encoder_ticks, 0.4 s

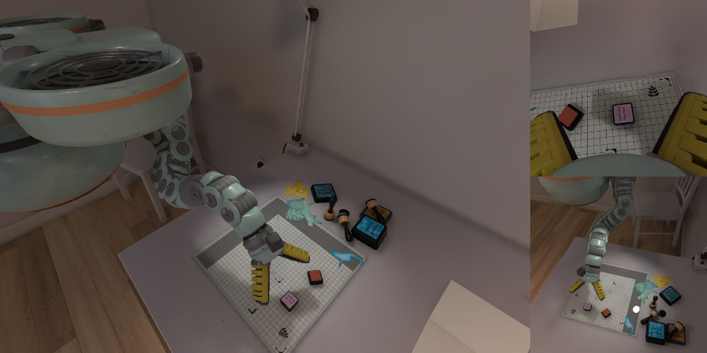R joints 66 12 29 22 39 -25 -163, 241 -546 83, 0 -76 -65, -100 0 1, 87. Torso joints 450. Camera 48 -697 585, 51 56 -66, 72 -69 -2
2797,2181,2373,2294,2491,1758,196,87,450

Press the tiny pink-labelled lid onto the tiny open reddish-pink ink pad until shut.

2788,2179,2371,2288,2484,1766,190,47,450
